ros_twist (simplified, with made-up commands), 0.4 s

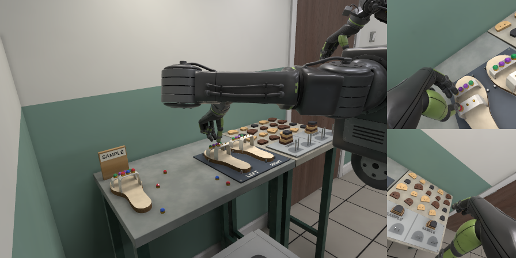R 395 -271 350, 0 0 -100, 100 0 0, 96, tips 15 -12 123, 21 106 124, 4 106 125, -13 107 122, -28 104 102. L 505 238 95, 1 -8 -100, -99 -14 0, 16, tips 15 -31 125, 24 -62 126, 6 -62 125, -10 -41 65, -22 -40 58. Camera -267 688 424, 86 -40 -30, -44 -90 -7

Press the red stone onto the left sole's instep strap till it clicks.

right_twist: {linear: {x: -0.005, y: -0.001, z: 0.001}, angular: {x: 0.00, y: 0.00, z: 0.00}}
right_gripper: {position: 0.096}
right_thumb: {thumb_x: 0.000, thumb_y: 0.000, thumb_z: 0.000}
right_index: {index_x: 0.000, index_y: 0.000, index_z: 0.000}
right_middle: {middle_x: 0.000, middle_y: 0.000, middle_z: 0.000}
right_ring: {ring_x: 0.000, ring_y: 0.000, ring_z: 0.000}
right_little: {little_x: 0.000, little_y: 0.000, little_z: 0.000}
left_twist: {linear: {x: -0.006, y: -0.001, z: -0.025}, angular: {x: 0.00, y: 0.00, z: 0.00}}
left_gripper: {position: 0.016}
left_thumb: {thumb_x: 0.000, thumb_y: 0.000, thumb_z: 0.000}
left_index: {index_x: 0.000, index_y: 0.000, index_z: 0.000}
left_middle: {middle_x: 0.000, middle_y: 0.000, middle_z: 0.000}
left_ring: {ring_x: 0.000, ring_y: 0.003, ring_z: 0.003}
left_little: {little_x: 0.001, little_y: 0.001, little_z: 0.003}
